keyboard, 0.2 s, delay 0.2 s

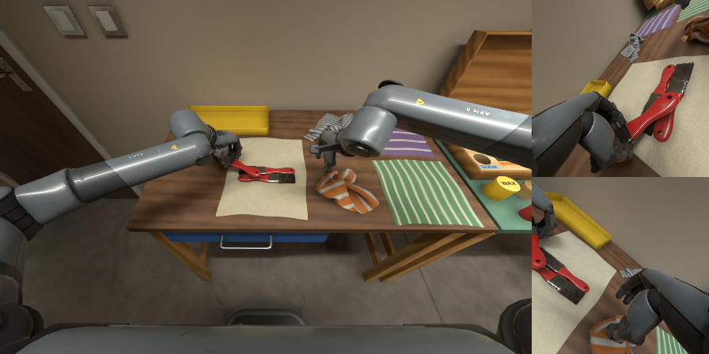R 168 437 394, 0 100 1, 0 -1 100, 46, tips 17 16 123, 26 79 125, 6 78 124, -15 78 121. L -119 511 477, 0 100 0, -54 0 -84, 31, tips 17 -20 123, 25 -67 125, 6 -67 124, -14 -66 121. Base. Head 0 52. Camera 1415, 0 79 62, 100 0 0

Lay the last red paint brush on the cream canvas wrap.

R> d5 r1 s3 L> d26 s7 q7 x15
